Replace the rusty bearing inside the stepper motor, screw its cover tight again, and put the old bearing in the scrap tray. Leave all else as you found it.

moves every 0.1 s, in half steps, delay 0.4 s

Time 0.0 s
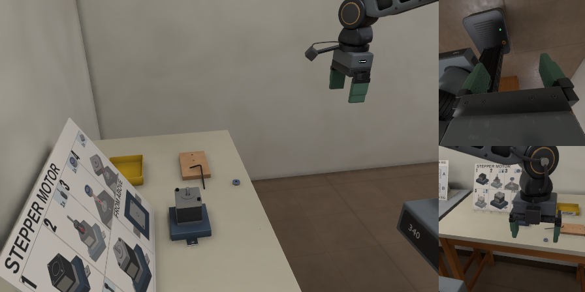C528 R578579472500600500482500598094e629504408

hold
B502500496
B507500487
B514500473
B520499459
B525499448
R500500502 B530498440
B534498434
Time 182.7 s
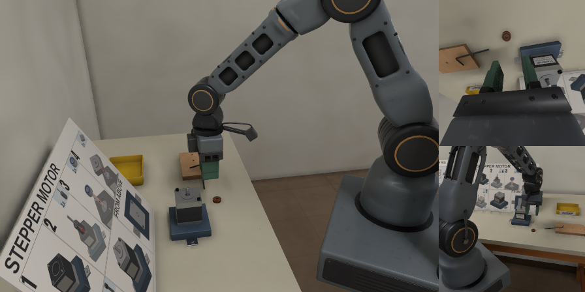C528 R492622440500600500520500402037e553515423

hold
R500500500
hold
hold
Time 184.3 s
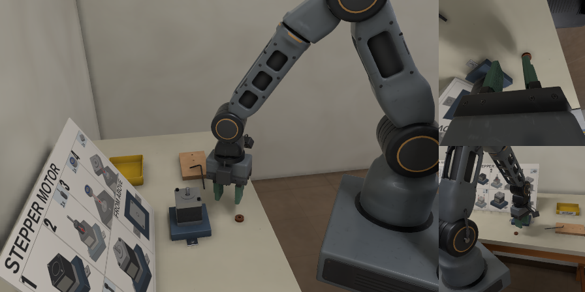C528 R503633429500600501599500484037e554514419

R502498498
R512492484
R524488470
R527498466
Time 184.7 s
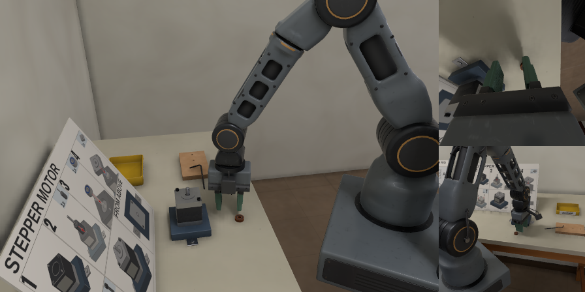C528 R503635429500600501600500492037e552515420

R524510470
R514510484
hold
R500500500
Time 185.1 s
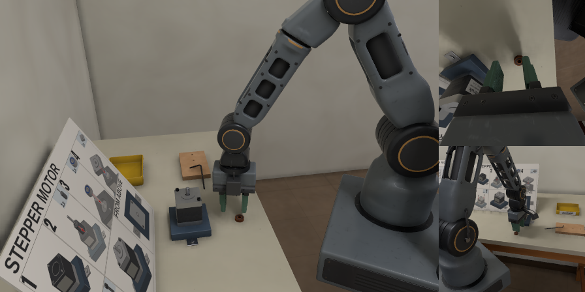C528 R508634423500600501600500492037e555513417

hold
R500502500
R498512500
R498522500498502500500
R498522500
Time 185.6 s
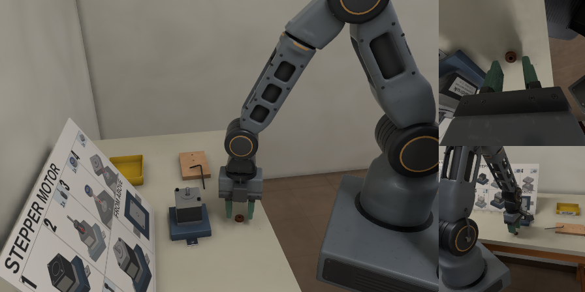C528 R509635421500600501600500492037e555513416

R500518500500500500462
R500510500
R500506500
hold
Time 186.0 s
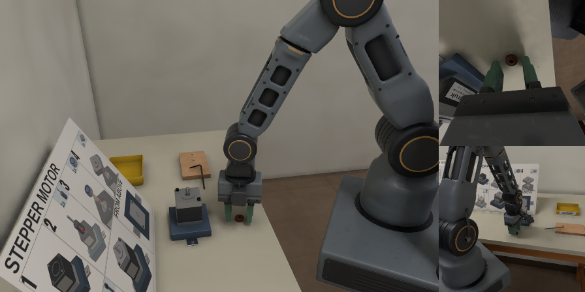C528 R509639421500600500600500491037e552515417

hold
hold
hold
hold
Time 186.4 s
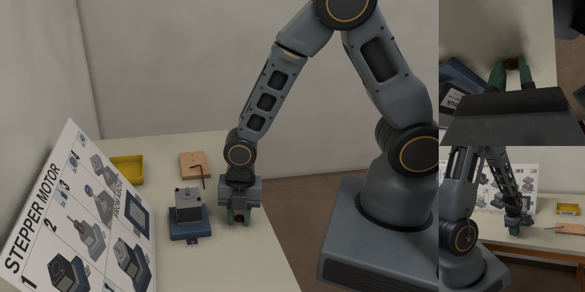C528 R509640421500600500600500492021e550516417

R492472503498506500500
R483440508496514501500
R474418516494524501500
R465410523494532499500
R455412527492534501500
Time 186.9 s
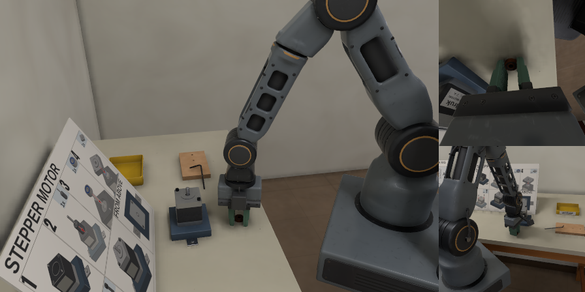C528 R508638422500600499599500490020e552515417

R450424529492536503500
R437452537492536503500
R422482547492536503500
R413506553492536503500
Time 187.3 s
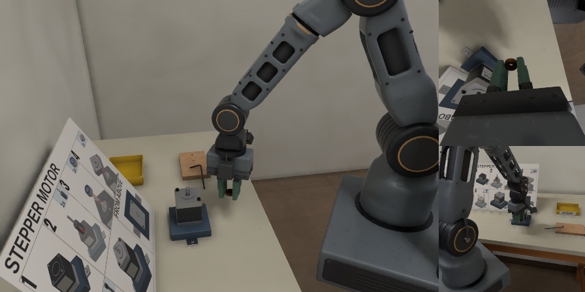C528 R499617427497600494594500465020e562510418

R411516555495534505500
R409520557495534507500
R407522558495536507500
R407524556495536507500
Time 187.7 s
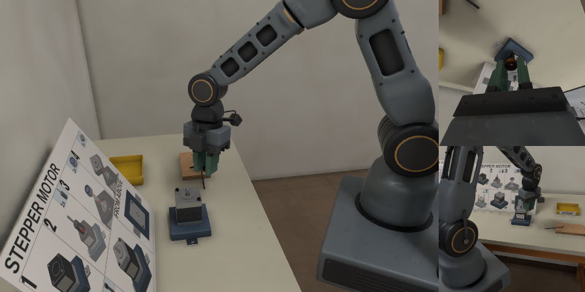C528 R484613436494599490582499443020e555514423

R409526557497534508500
R409528557497534508500
R409528557497536508500
R409530555497536508500
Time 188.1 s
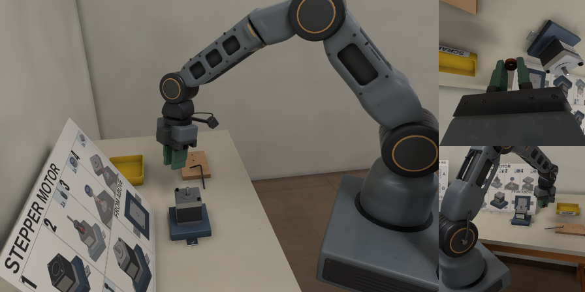C528 R464618449487598488564499423020e541526430

R411530555497534508500
R424526547499530508500
R441520537499524506500
R466510519501512504500
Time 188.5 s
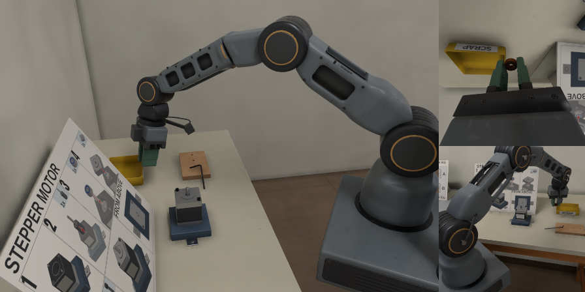C528 R442625463478597490538499408020e529544437

hold
R498500500
hold
hold
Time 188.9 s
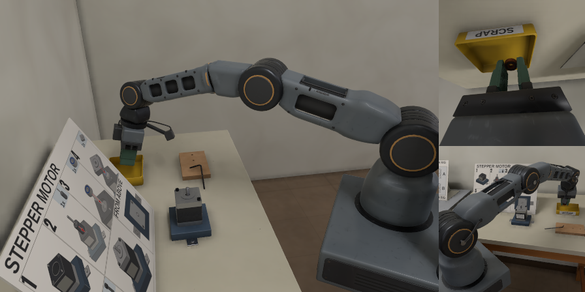C528 R432628469474596493525499403020e522564441

R502520500
R504536501
R502540502
R502530502
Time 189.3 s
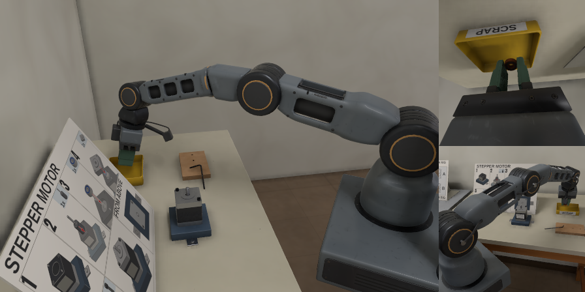C528 R432628469474596493525500403020e522564441

R500522500
R500518500500500500511
R500510500
R500502500
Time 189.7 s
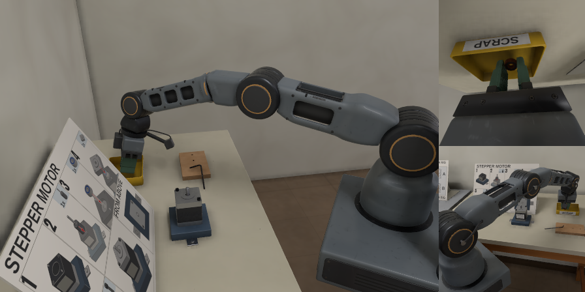C528 R432636469474596493526500403020e522567441

R500500500
hold
hold
hold
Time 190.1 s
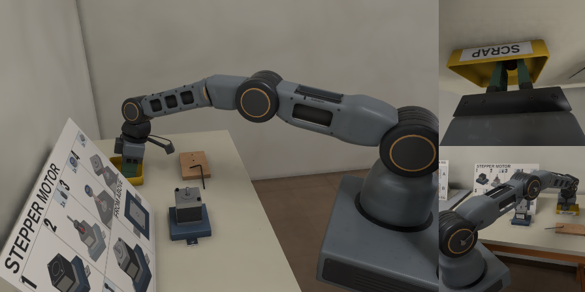C528 R432638469474596493526500403031e521569441

hold
R500472500
R502444500500500500540
R506426499500500500540
R512422496500500500540
R531428490500500500540
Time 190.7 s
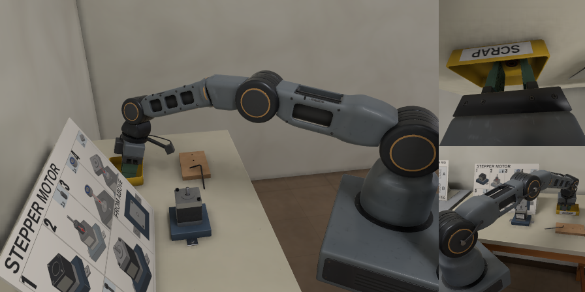C528 R432636469474596493526500403031e522567441

R552440481500500500540
R563448477500500500540
R563452477500500500540
R554462480
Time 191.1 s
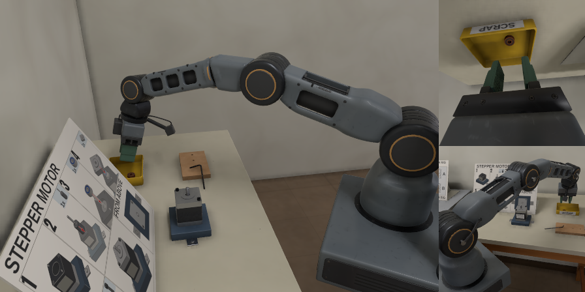C528 R435620468473596493526500403045e526553440

R540472486
R519486493
R506496497
hold
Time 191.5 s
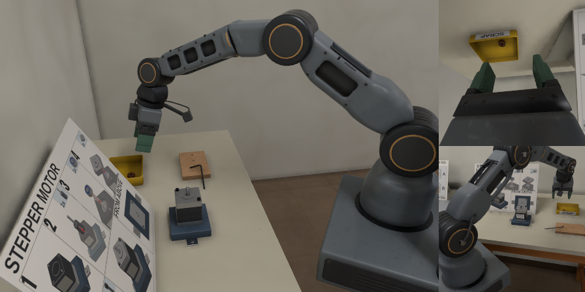C528 R450609463472596493525501403085e536533436

hold
hold
hold
hold
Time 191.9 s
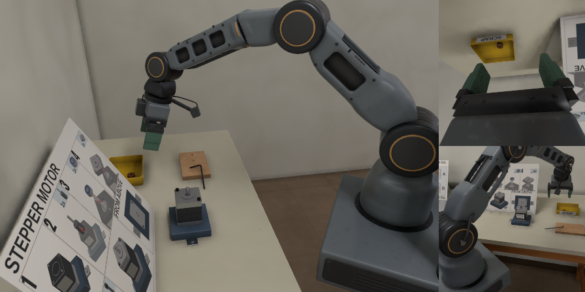C528 R451607463473596493525500403094e539530435

hold
hold
hold
hold
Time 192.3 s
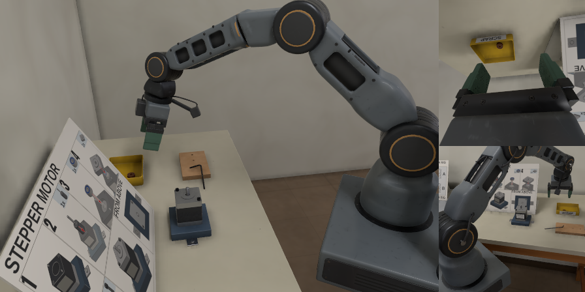C528 R451607462473596493525500403094e539530435

hold
hold
hold
hold
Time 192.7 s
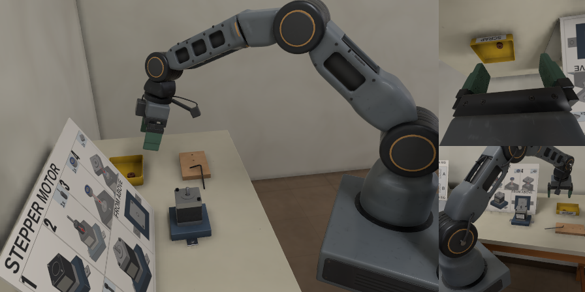C528 R451607463473596493525500403094e539530435

done
